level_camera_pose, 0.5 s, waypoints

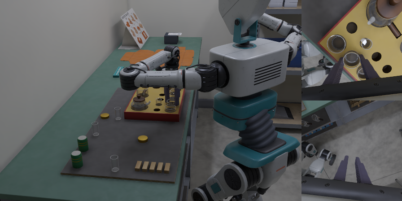R 511 619 1961, 0 100 0, 66 0 75, 24. L 83 738 1607, 0 100 0, -73 0 69, 52. Base. Camera 802, -1 41 91, 100 3 0
R628655740500600500566500575024 L521685652500600500427500569052 B500500500

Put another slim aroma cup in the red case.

L521683652500600500427500569067
